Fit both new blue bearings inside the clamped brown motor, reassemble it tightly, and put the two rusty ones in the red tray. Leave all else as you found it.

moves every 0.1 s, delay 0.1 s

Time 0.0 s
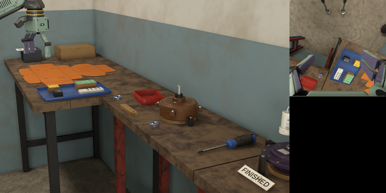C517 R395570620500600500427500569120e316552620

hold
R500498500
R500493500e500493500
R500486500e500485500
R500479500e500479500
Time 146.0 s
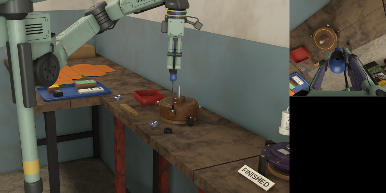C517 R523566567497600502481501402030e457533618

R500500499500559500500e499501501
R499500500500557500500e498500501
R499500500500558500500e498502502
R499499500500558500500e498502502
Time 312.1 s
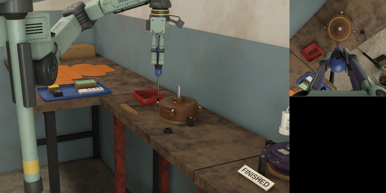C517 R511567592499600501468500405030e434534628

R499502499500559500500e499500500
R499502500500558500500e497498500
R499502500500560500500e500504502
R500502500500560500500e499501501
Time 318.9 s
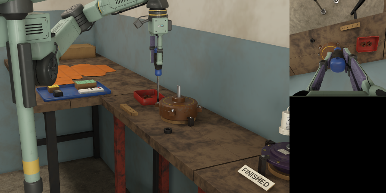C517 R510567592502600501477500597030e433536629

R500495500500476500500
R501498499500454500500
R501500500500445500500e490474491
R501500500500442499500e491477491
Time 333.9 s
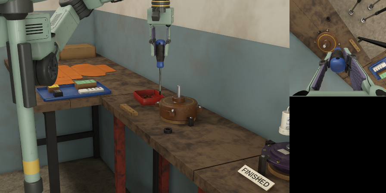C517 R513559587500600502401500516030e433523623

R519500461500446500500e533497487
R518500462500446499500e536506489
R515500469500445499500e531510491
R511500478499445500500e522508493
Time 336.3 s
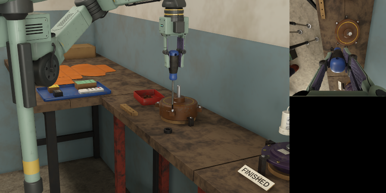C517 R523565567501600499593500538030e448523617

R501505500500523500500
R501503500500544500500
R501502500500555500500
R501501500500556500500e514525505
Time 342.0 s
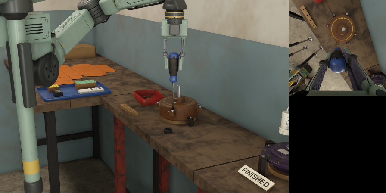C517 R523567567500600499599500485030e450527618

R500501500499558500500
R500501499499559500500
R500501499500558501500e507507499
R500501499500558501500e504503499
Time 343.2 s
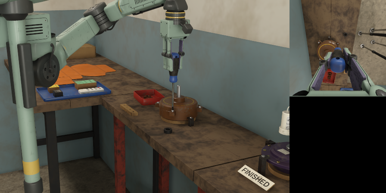C517 R523567567500600502407500462030e456534619

R499501500500557501500e499501501
R499501500500557501500e497498501
R499501500500558500500e498502502
R499501501500557500500e497501502
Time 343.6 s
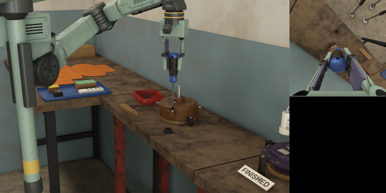C517 R523567567501600502411500546030e455534619

R500501501500557501500e500505502
R500501501500557501500e499501501
R500501501500555500500e499502501
R500501500500534500500
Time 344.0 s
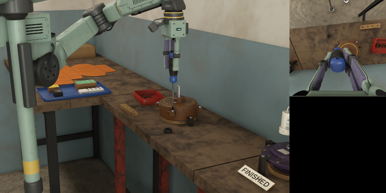C517 R522567567502600500476500597030e454535620

R500501500500513500500
hold
hold
R500498500
R500495500500496500500
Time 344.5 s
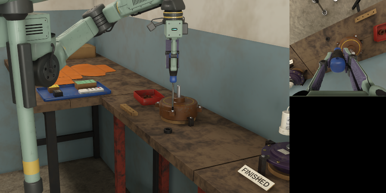C517 R522567567502600500497500600030e454536620

R500495499500476500500
R500497499500454500500
R500499499500443500500
R501499499500443500500
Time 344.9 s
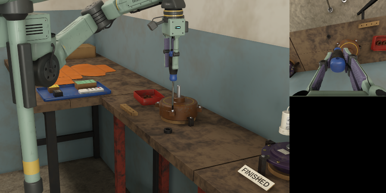C517 R522566567502600501462500592030e453531619

R501499500500442500500e496488496
R501500500500442500500e499494498
R501500500500443500500e501498499
R501500500500441500500e502501499
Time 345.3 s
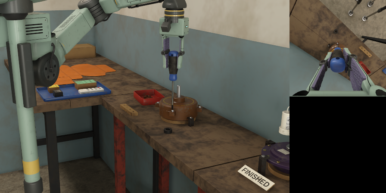C517 R523566567500600502405500532030e451525617

R501500500500441499500e500499499
R501500500500442500500e501501500
R500499500500442500500e500498499
R501500501500442500500e501501500
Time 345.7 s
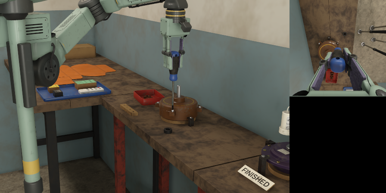C517 R523566567499600501414500448030e452525616

R501500501500442500500e500501500
R500500501500443500500e499499500
R500499501500442500500e499501501
R500499501500441500500e499502502
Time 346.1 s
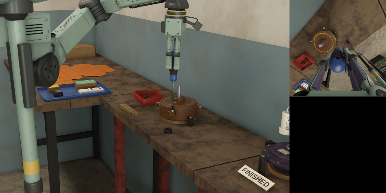C517 R523566567498600500483500401030e451525616

R500500501500442500500e499502502
R499500500500442500500e499502502
R499500500500442500500e497499501
R499500501500441500500e498501501
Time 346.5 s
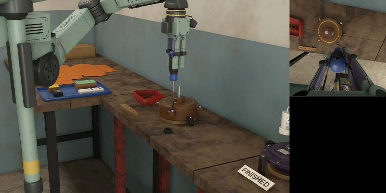C517 R523566567499600499564500424030e451526617

R499500501500442500500e499503502
R499500500500447500500e499502502
R499503499500466500500
R500505500500492500500
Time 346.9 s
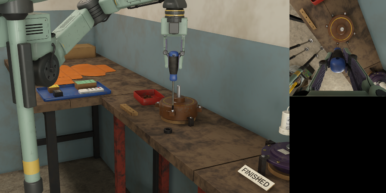C517 R523566567500600498600500498030e450526618

R501504500500521500500
R501502500499545501500
R501501500500556501500
R500501499500558500500
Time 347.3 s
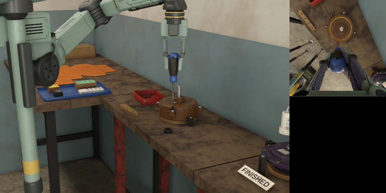C517 R523567567500600499597500475030e452530619

R500501499499559500500e507511501
R500501499499558501500e504503499
R500501499499558501500e502501499
R500501499500559501500e503502499
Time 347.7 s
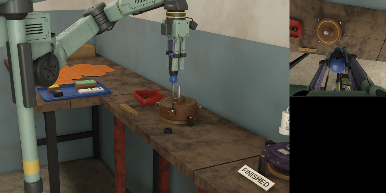C517 R523567567499600499544500410030e455534619

R500501499500558501500e500498499
R499501499500557501500e501500500
R499501499500557500500e499499500
R499501499500557501500e501502500
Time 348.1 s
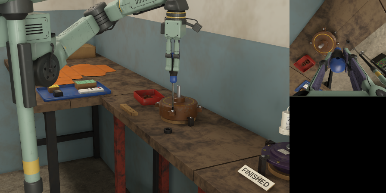C517 R523567567499600501459500409030e456534619

R500501500500558501500e500500500
R500501500500558501500e501503501
R499501500500559501500e498500501
R499501500500558501500e499501501
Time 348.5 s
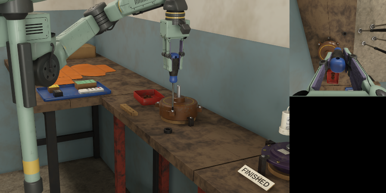C517 R523567567500600502404500471030e456534619

R499501500500558501500e497498501
R499501500500558501500e499503502
R499501501500559500500e497500502
R499501501500558501500e499504502
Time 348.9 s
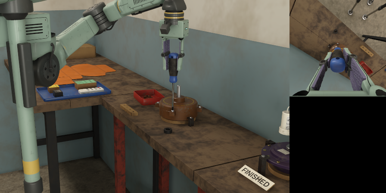C517 R523567567501600502416500555030e455534620

R500501501500558501500e498501501
R500501501500554500500
R500501501500534500500e501506502
R500501500500512500500
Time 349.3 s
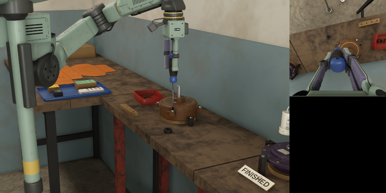C517 R522567567502600500486500599030e454536620

hold
hold
R500498500
R500495500500495501500
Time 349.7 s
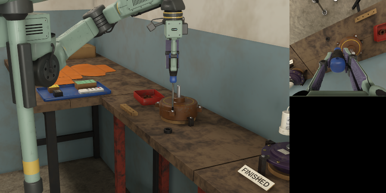C517 R522567567502600500497500600030e455536620

R500495499500475500500
R500497499500454500500
R500499499500444500500
R501499499500443500500
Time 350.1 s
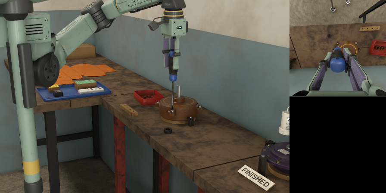C517 R522566567501600501453500588030e453532619

R501500500500442500500e495485495
R501500500500443500500e497491497
R501500500500441499500e501499499
R501499500500443500500e502500499
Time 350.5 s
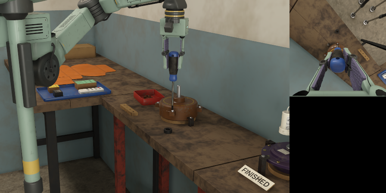C517 R523566566500600502402500521030e451525617

R501499500500442500500e502500499
R501500500500443500500e502501499
R501500501500443500500e500498499
R500500501500442500500e501501500
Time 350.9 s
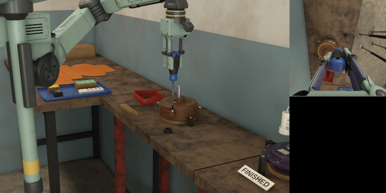C517 R523566567499600501421500439030e452525617

R500500501500442500500e499499500
R500500501500442500500e500500500
R500499501500442500500e499500501
R500500500500442500500e499500501
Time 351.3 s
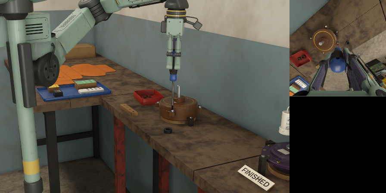C517 R523566567498600500495500400030e451525617

R500500501500443500500e500504502
R499500501500443500500e499503502
R499500501500443500500e497500501
R499499500500443500500e498500501
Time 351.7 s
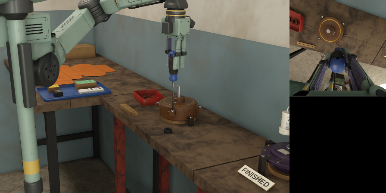C517 R523566567499600498572500431030e451526617

R499500500500441500500e498500501
R499501500500446500500e500503502
R499503500500466501500
R500505500500492500500
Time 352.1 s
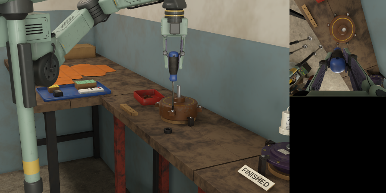C517 R523566567500600498600500504030e450526618

R501504500500522500500e506513504
R501502500500545500500e511517503
R501501500500555501500
R501501500499559501500
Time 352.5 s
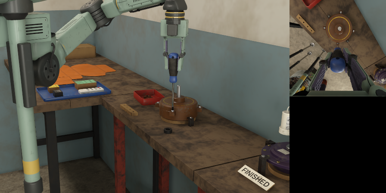C517 R523567567500600499593500464030e452530619

R500501499499558500500e506508500
R500501499499558500500e503503500
R500501499500558500500e501499499
R500501499500557501500e503501499
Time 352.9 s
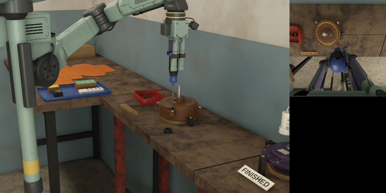C517 R523567567499600500533500406030e455534619

R500501499500558501500e500498499
R499501499500558501500e502501499
R499501499500558501500e500499499
R499501499500557501500e501502500
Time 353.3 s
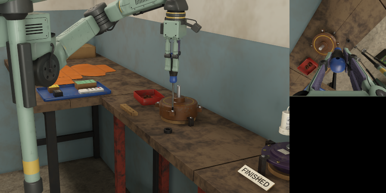C517 R523567567499600501449501414030e456534619

R499501500500557501500e499499500
R499501500500559501500e501503501
R500501500500558501500e499500501
R499501500500559501500e498499501
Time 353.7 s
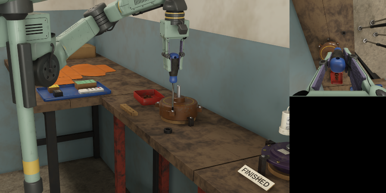C517 R523567567500600502402501482030e456535619

R499501500500558501500e497499501
R499501500500557501500e498502502
R499501501500558501500e498502502
R499501501500558500500e499504502
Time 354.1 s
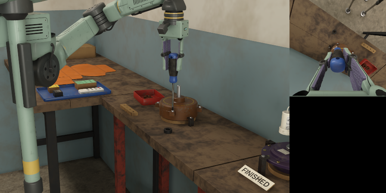C517 R522568567501600502422500563030e455534619

R500501501500559500500e498502502
R500501501500553501500e499501501
R500501500500534500500
R500501500500513500500e499500501
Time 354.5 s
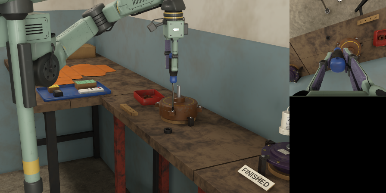C517 R522568567502600500492500600030e454535620

hold
hold
R500498500
R500495500500496500500
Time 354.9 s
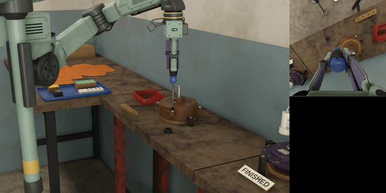C517 R522568567502600500497500600030e454535620

R500495499500476500500
R500497499500454500500
R500499499500445500500
R501499500500443500500e494485495
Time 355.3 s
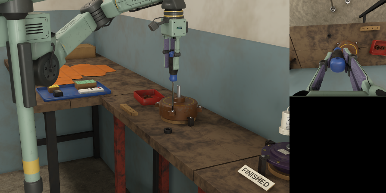C517 R522566567501600501452500588030e453530619

R501499500500443500500e497490496
R501500500500441500500e501498498
R501500499500442500500e501498498
R501500500500442499500e502500499
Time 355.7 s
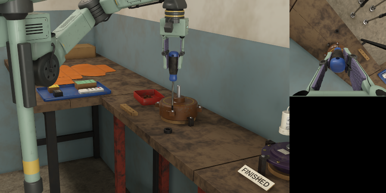C517 R523566567500600502402500521030e451526617

R501499500500442499500e499496498
R500500500500442500500e500498499
R500500501500443500500e501500500
R501500501500442500500e501501500
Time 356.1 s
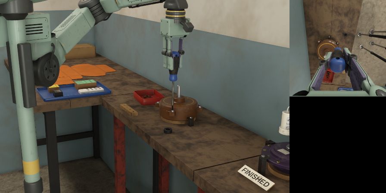C517 R523566567499600501420500440030e451525616

R501500501500442500500e502504501
R500499500500443500500e500502501
R500499501500442500500e499500501
R500500501500441500500e499501501
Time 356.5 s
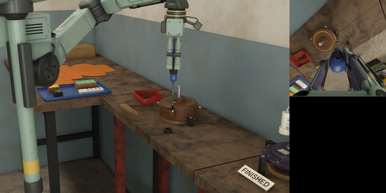C517 R523566567498600500494500400030e452526617

R500500501500441500500e497499501
R499500501500442500500e498501502
R499500501500442500500e496499501
R499500500500442500500e497500501
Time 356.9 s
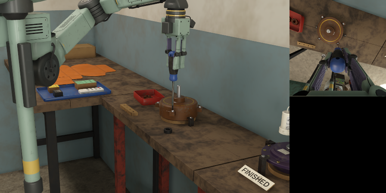C517 R523566567499600499572500431030e451526617

R499500500500441500500e500504502
R499500500500447500500e498501502
R499503500500465500500
R500505500500492500500
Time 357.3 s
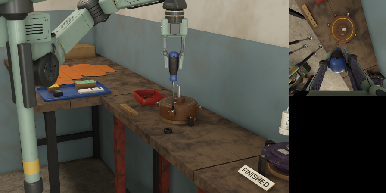C517 R523566567500600498600500505030e450526618

R501504500500522500500
R501502500500546501500
R501501500499556501500
R500501499499558500500
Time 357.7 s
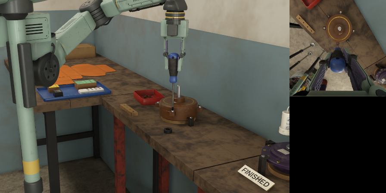C517 R523568567499600499594500465030e452529619

R500501499499559500500e509515502
R500501499500559500500e504503499
R500501499499559501500e504503499
R500501499499558501500e502500499
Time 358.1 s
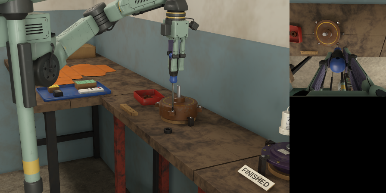C517 R523568567499600500533500406030e455534619

R500501499500558501500e500498499
R500501499500558500500e500499499
R499501499500558501500e500500500
R499501499500558501500e501501500
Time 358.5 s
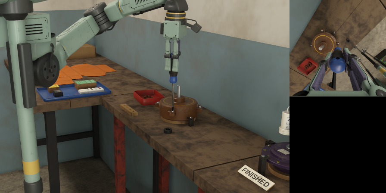C517 R523568567499600501450500413030e456534619

R499501499500559501500e500501501
R499501500500557501500e500502501
R499501500500557501500e499502501
R499501500500559501500e499502501
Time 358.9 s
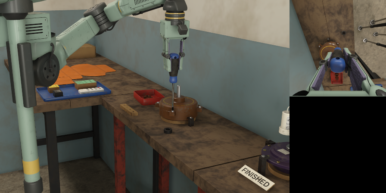C517 R523568566500600502402501482030e456534619

R499501500500559501500e497498501
R499501501500557501500e498501502
R499501501500557501500e498501502
R500501501500557501500e500504502
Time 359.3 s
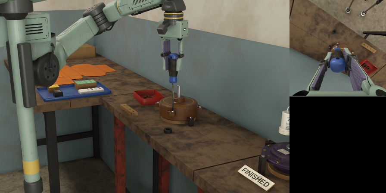C517 R522568567502600502423500564030e455534620

R500501501500558501500e498501501
R500501501500555501500e499502501
R500501500500534500500
R500501500500513500500
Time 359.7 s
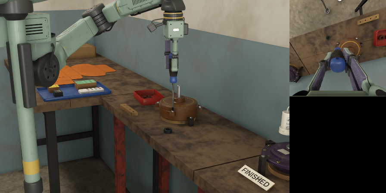C517 R522568567502600500491500600030e454535620

hold
hold
R500498500
R500495500500496500500
R500495500500477500500
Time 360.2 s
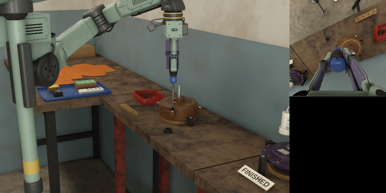C517 R522568567502600500497500600030e454536620

R500497499500457500500
R500499499500449500500
R501499499500447500500
R501500500500446500500e494485495
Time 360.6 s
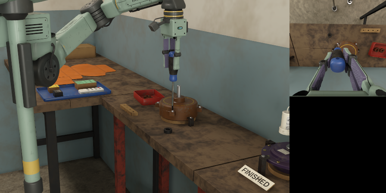C517 R522566567502600501448500585030e452529619

R501500500500446500500e497492497
R501500500499446500500e502501500
R501499500500447500500e501498499
R501500500500447500500e502500499
